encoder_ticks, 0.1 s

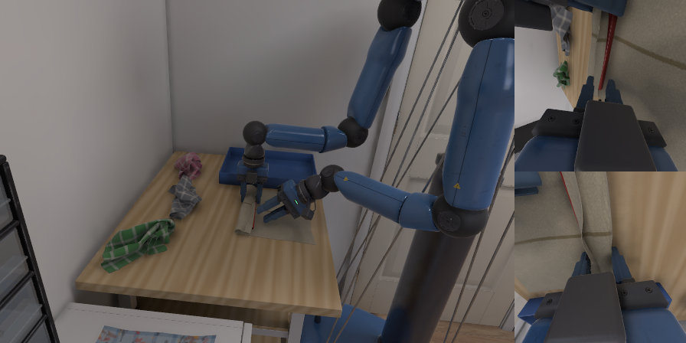R joints -13 5 92 0 -97 -72, 460 -127 16, 0 1 -100, 100 -9 0, 40. L joints -51 -14 100 -46 -54 -27, 421 -6 38, 79 -7 -61, -60 6 -80, 25. Torso joints 780. Base. Camera 480 828 583, -3 -90 -44, -100 0 6
1901,2107,3095,2052,943,1230,40,1463,1890,3183,1530,1437,1741,25,780,0,0,2048

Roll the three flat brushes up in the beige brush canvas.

1901,2107,3095,2052,943,1230,38,1479,1899,3218,1599,1391,1673,27,780,0,0,2048
